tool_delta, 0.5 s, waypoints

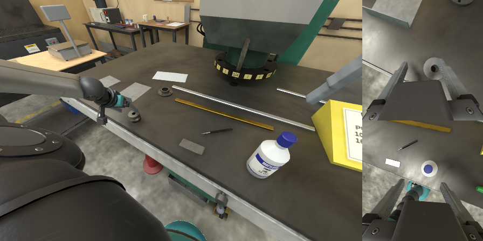R 263 130 159, -9 96 25, 94 17 -29, 80. L -251 395 445, 6 84 53, 100 -4 -5, 67. Camera 446, 0 72 69, 100 0 0

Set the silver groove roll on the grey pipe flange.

R504498503500499500500 L501501505499500499499
